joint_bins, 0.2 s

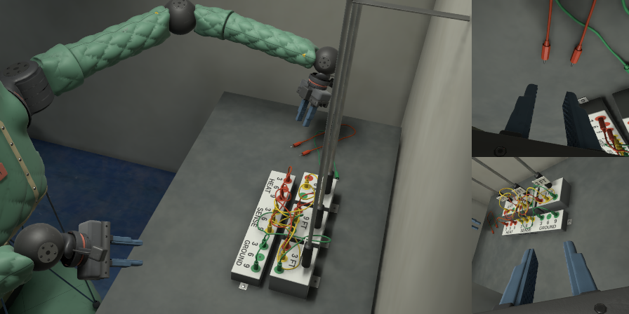R joints 134 72 -121 137 -99 36 68, 630 -204 308, 60 57 -56, 31 -81 -50, 31. L joints 102 59 -110 68 -58 92 51, 836 590 109, -20 -37 -91, 71 -69 12, 30. Torso joints 508. Base. Camera 1032 -835 1249, -21 71 -68, 95 30 1

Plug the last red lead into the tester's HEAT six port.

128 128 128 128 127 128 129 71 118 117 125 105 135 142 128 70 130 128 128 128
